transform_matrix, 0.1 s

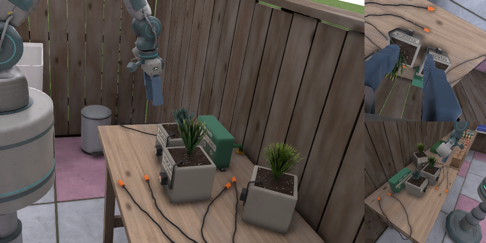R 516 -25 1171, 16 -3 -99, 16 99 0, 52. Base. Camera -113 -1054 1646, 55 72 -42, 82 -55 12
matrix: -0.973 0.162 0.162 0.516 0.159 0.987 -0.032 -0.025 -0.165 -0.005 -0.986 1.171; gripper: 0.052
base: 0.000 0.000 0.000

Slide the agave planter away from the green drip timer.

matrix: -0.964 0.188 0.187 0.545 0.184 0.982 -0.040 0.024 -0.191 -0.004 -0.982 1.169
